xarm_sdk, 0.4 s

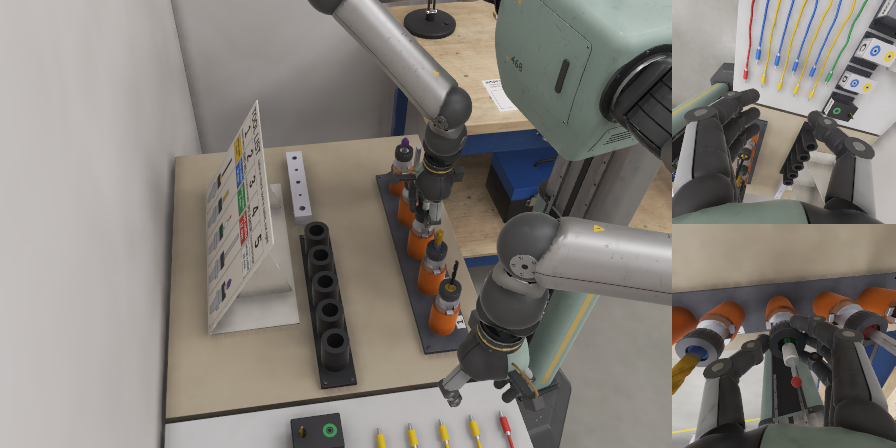R 263 -64 1002, -1 -11 -99, -20 -97 11, 35, tips 0 -24 144, 23 16 145, 0 29 147, -23 18 145. L 416 385 1135, -1 0 -100, 100 0 -1, 56, tips 0 38 145, 23 -36 146, 0 -36 147, -23 -36 146. Base. Camera 760 699 1951, -24 -62 -74, -94 35 1
right.set_servo_cartesian([263.4, -63.9, 1002.4, 173.8, -0.7, -11.8])
right.set_gripper_position(233)
right.move_thumb(0.0, -23.8, 144.3)
right.move_index(23.0, 15.5, 144.7)
right.move_middle(0.0, 28.5, 147.1)
right.move_ring(-23.0, 17.5, 145.0)
left.set_servo_cartesian([416.5, 384.9, 1135.3, -179.7, 0.2, 90.2])
left.set_gripper_position(376)
left.move_thumb(0.0, 37.7, 145.2)
left.move_index(23.0, -35.6, 146.1)
left.move_middle(0.0, -35.9, 146.6)
left.move_ring(-23.0, -36.2, 146.3)
base.move(0.0, 0.0, 0.0)

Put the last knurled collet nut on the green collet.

right.set_servo_cartesian([266.7, -65.9, 1001.7, 173.3, -0.7, -60.0])
right.set_gripper_position(133)
right.move_thumb(0.0, -4.7, 137.4)
right.move_index(23.0, 13.4, 143.7)
right.move_middle(0.0, 4.8, 139.3)
right.move_ring(-23.0, 12.9, 143.8)
left.set_servo_cartesian([416.7, 384.7, 1135.5, -179.7, 0.2, 90.2])
left.move_thumb(0.0, 37.5, 145.3)
left.move_index(23.0, -36.1, 146.1)
left.move_middle(0.0, -36.3, 146.7)
left.move_ring(-23.0, -36.7, 146.5)
